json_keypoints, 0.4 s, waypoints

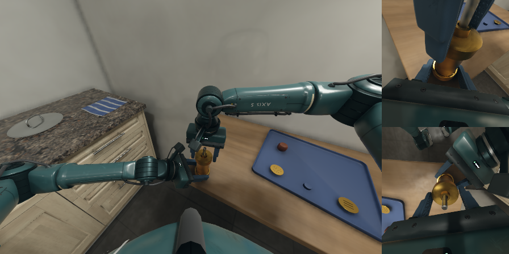R 395 -45 99, -1 0 -100, 21 98 0, 64. L 391 -40 19, 31 -81 -50, -93 -36 0, 57. Base. Camera 115 0 454, 78 0 -63, 0 -100 0
{"right": {"points": [395.7, -45.3, 219.0, 386.0, -85.6, 98.9, 403.3, -3.9, 99.1]}, "left": {"points": [354.1, 56.8, 79.4, 355.5, -53.6, 18.8, 427.4, -26.0, 19.0]}, "base": [0.0, 0.0, 0.000]}

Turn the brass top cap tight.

{"right": {"points": [395.8, -45.5, 218.9, 387.2, -80.1, 98.6, 402.4, -7.9, 99.3]}, "left": {"points": [354.2, 57.0, 79.6, 360.0, -52.0, 19.4, 422.9, -27.7, 19.4]}, "base": [-0.1, 0.0, 0.000]}
